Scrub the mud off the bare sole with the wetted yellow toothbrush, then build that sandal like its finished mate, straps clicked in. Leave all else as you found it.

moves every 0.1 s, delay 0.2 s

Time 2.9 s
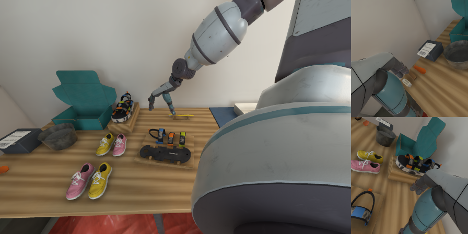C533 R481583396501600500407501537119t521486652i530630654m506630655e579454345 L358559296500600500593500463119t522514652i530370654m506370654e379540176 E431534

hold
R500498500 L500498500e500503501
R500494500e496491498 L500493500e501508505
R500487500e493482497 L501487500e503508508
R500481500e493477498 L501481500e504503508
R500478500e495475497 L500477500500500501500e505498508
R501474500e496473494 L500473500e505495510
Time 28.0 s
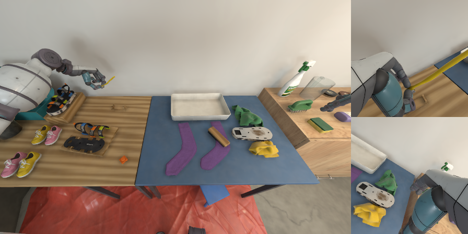C548 R653582317501600500505500600119t521486652i530630654m506630655e627447217 L383608411535593490480497402000t524455633i527429636m508444578e347577280 E503549

B500464481
B499465482
B499466482
B500468483
B500470484
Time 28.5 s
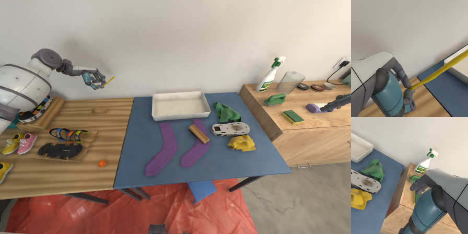C548 R653582317501600500505500600119t521486652i530630654m506630655e627447217 L383608411535593490480497402000t524455633i527429636m508444578e347577280 E503549

B499471485
B499473486
B500475487
B500477488
B500479489
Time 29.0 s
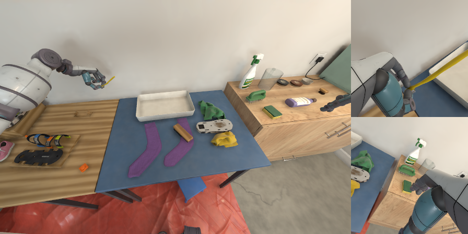C548 R653582317501600500505500600119t521486652i530630654m506630655e628447217 L383607411535593490480497402000t524455633i527429636m508444578e348577280 E503549

B500482490
B500484491
B500486493
B500489494
B500491495
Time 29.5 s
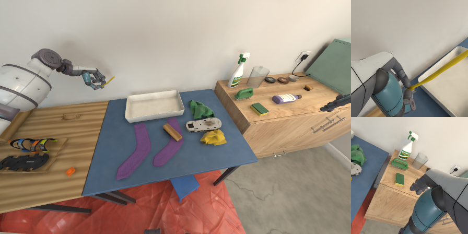C548 R653582317501600500505500600119t521486652i530630654m506630655e628447217 L383607411535593490480497402000t524455633i527429636m508444578e349577280 E503549

B500494496
B500496498
hold
hold
L502501499500501500500
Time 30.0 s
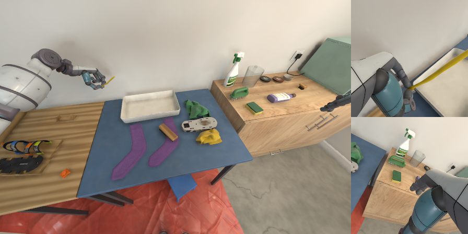C548 R653582317501600500505500600119t521486652i530630654m506630655e629447216 L383607411534593490480497402000t524455633i527429636m508444578e349577281 E503549

L517503492501507501500
L534505485501513503500
L544506482501516504500
L546505481501517503500
L545506481502518503500
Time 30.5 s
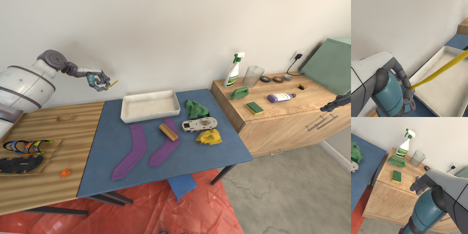C548 R653582317501600500505500600119t521486652i530630654m506630655e629446216 L392609407530594487468497405000t524455633i527429636m508444578e350579280 E503549

L544506482502518503500
L544507483502518502500e507506507
L544507484502518502500
L544506485502518502500
L544506486502517502500
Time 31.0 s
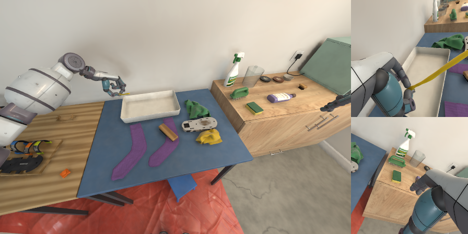C548 R653582317501600499505500600119t521486652i530630654m506630655e629446216 L415613397519597483439498421000t524455633i527429636m508444578e353582282 E503549

L543506487503517502500
L542507488503518502500
L542506488503518501500
L541507489503518501500
L541506490503518501500e518506517
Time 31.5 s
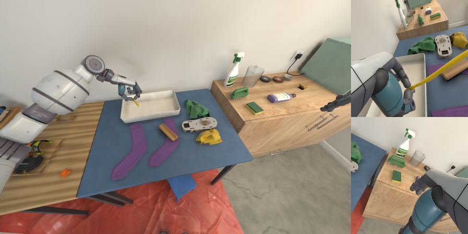C548 R653582317501600499505500600119t521486652i530630654m506630655e629446216 L438616390509598484417499445000t524455633i527429636m508444578e360587288 E503549

L541507491503518501500e520505518
L540507491504518501500
L540507491504518500500
L540507492504519500500
L540507492504519500500
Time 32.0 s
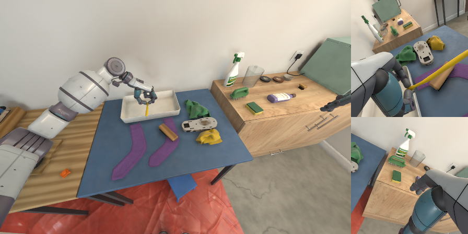C548 R653582317501600499505500600119t521486652i530630654m506630655e629446216 L460620385502599489403499475000t524455633i527429636m508444578e370591297 E503549

L540506493504518500500
L539507492504518500500
L540507492504518499500
L540507492504518499500
L540507492504519498500e528502516
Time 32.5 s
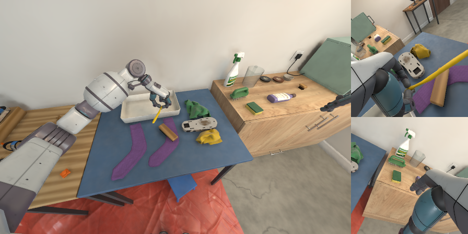C548 R653582317501600499505500600119t521486652i530630654m506630655e629446216 L481624381500600497400500510000t524455633i527429636m508444578e384596306 E503549

L540507493503519498500
L540507493503518498500
L540507494504518498500
L540506495504518498500
L540507496503518497500
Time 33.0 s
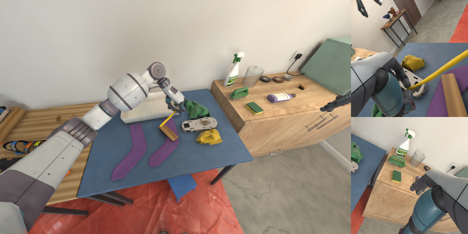C548 R653582317501600499505501600119t521486652i530630654m506630655e629446216 L503628377503600503410501543000t524455633i527429636m508444578e401598314 E503549

L541508496503519497500
L540507497503518497500
L541506498503518497500
L540507500503518497500e541492513
L541507500502518497500e542491512
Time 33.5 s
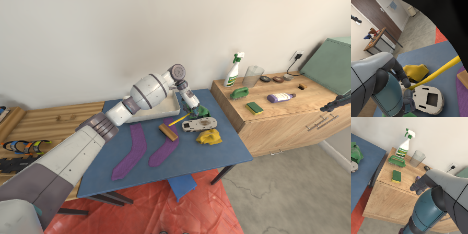C548 R653582317501600499505501600119t521486652i530630654m506630655e629446216 L525631375510599507430502571000t524455633i527429636m508444578e421598321 E503549

L541506501502518496500e544490510
L541507501502518496500
L540506503503517496500
L539507502502516497500
L534505503501514497500
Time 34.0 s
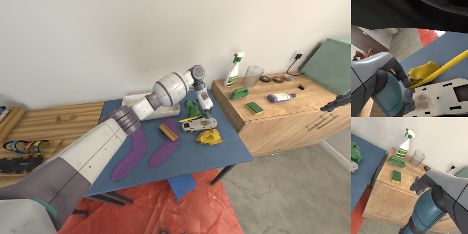C548 R653582317501600499505500600119t521486652i530630654m506630655e629446216 L547635376519598505458503591000t524455633i527429636m508444578e445594327 E503549

L521502502501509498500
hold
hold
hold
hold
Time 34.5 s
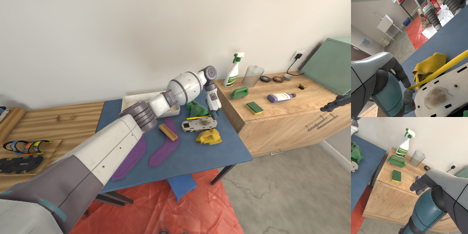C548 R653582317501600499505500600119t521486652i530630654m506630655e629446216 L559637376523597503474504597000t524455633i527429636m508444578e463588328 E503549

hold
L502501501
hold
L501501501
hold
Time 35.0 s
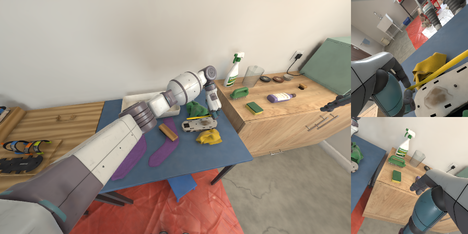C548 R653582317501600500505500600119t521486652i530630654m506630655e629446216 L559637376523597503474503597000t524455633i527429636m508444578e463589328 E503549

L500500500
hold
L501507502500502500500e504493502
L504520508500505501500e516484505
L506528512500507501500e527479504
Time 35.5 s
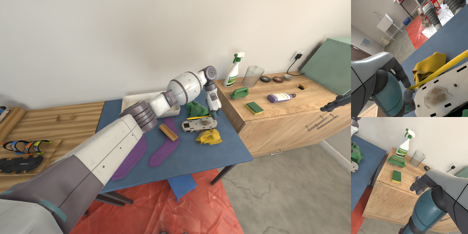C548 R653582317501600500505500600119t521486652i530630654m506630655e629447216 L559638377524597503475503597000t524455633i527429636m508444578e463588328 E503549

L505530512500507501500e533481501
L504522511501506500500e530485498
L502517506e522493498
L501514502501501500500e513497499
L500512501e508498500
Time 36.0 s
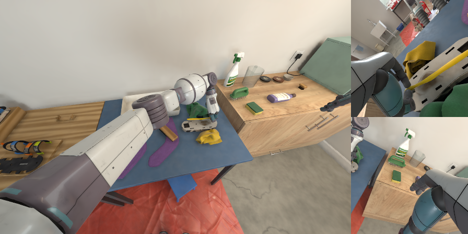C548 R653582317501600499505501600119t521486652i530630654m506630655e629446216 L562651382523597500486504599000t524455633i527429636m508444578e477580329 E503549

L500509501e505499499
Le502500500
hold
hold
hold
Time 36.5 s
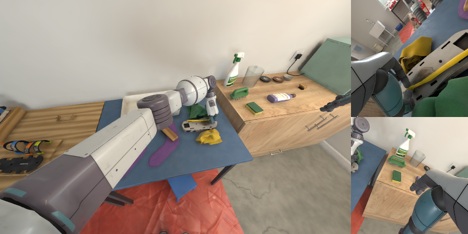C548 R653582318501600500505500600119t521486652i530630654m506630655e629447216 L562656382523597500486503599000t524455633i527429636m508444578e481579328 E503549

hold
hold
L499500500
hold
hold
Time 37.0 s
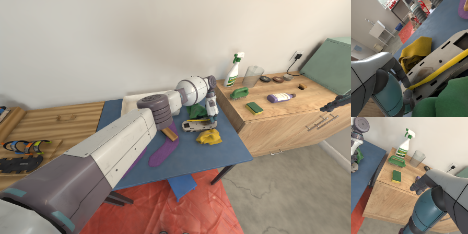C548 R653582318501600500505500600119t521486652i530630654m506630655e629447216 L562656382523597500486503599000t524455633i527429636m508444578e481579328 E503549

hold
L500501500
L500502500
L500502500
hold
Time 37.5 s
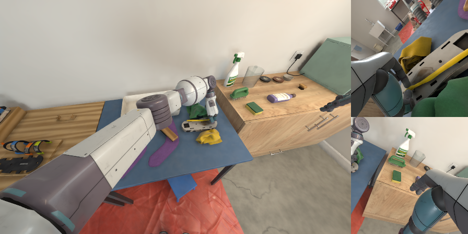C548 R653582318501600500505500600119t521486652i530630654m506630655e629447217 L562656382523597500486503599000t524455633i527429636m508444578e481579328 E503549

hold
L490503499e484498506
L479503497e466499511
L467503496e452503512
L462503494
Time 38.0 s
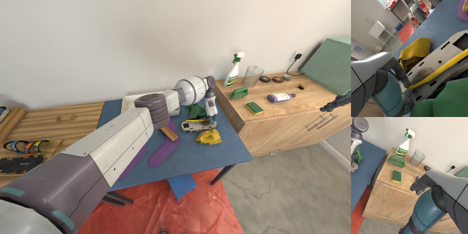C548 R653582318501600500505500600119t521486652i530630654m506630655e629447217 L559656382523597501486502599000t523455633i527429636m508444578e478578329 E503549

L464503495
L473502497499501500500
L494502500
L514502502
L530501503
